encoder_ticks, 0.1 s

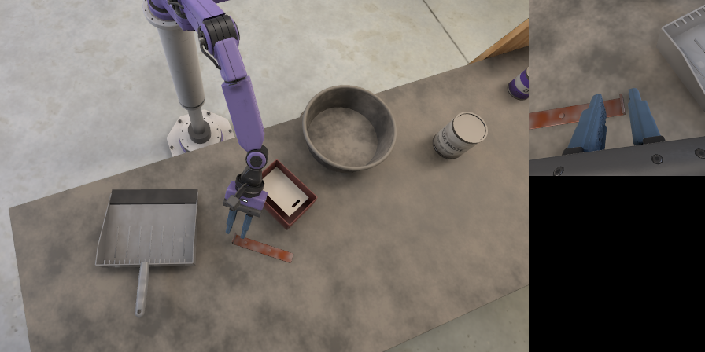R joints -15 13 58 76 -66 29 -84, 715 -36 926, 52 -42 -74, -63 -78 0, 29. Camera 899 -91 1848, -30 18 -94, 36 93 6
1877,2192,2706,2910,1292,2376,1098,29

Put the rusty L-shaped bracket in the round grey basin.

1877,2193,2706,2912,1287,2373,1102,29
